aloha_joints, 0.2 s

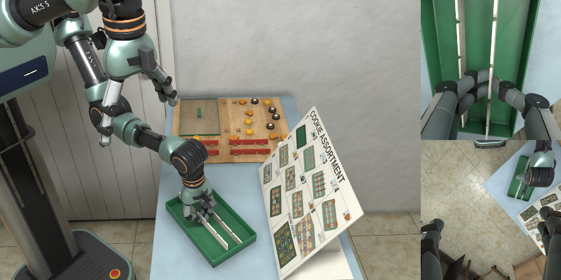R joints 110 -21 5 8 -114 -67, 624 -11 1379, 0 0 -100, 0 100 0, 126, tips 0 -75 146, 12 74 147, -12 74 147. L joints 32 -9 66 -12 -94 76, 597 180 906, 7 7 -99, -30 -95 -9, 0, tips 0 7 145, 12 -7 146, -12 -7 146. Torso joints 831. Base. Camera 1030 -353 1741, -47 62 -63, 80 60 0
[0.550, -0.159, 1.156, -0.216, -1.641, 1.319, 0.00, 0.000, 0.007, 0.145, 0.012, -0.007, 0.146, -0.012, -0.007, 0.146, 1.925, -0.363, 0.093, 0.134, -1.994, -1.173, 1.00, 0.000, -0.075, 0.146, 0.012, 0.074, 0.147, -0.012, 0.074, 0.147, 0.831, 0.000, 0.000, 0.000]

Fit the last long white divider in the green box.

[0.545, -0.159, 1.157, -0.216, -1.638, 1.319, 0.00, 0.000, -0.012, 0.133, 0.012, 0.011, 0.137, -0.012, 0.009, 0.138, 1.924, -0.363, 0.096, 0.134, -1.995, -1.173, 1.00, 0.000, -0.075, 0.146, 0.012, 0.074, 0.147, -0.012, 0.074, 0.147, 0.831, 0.000, 0.000, 0.000]
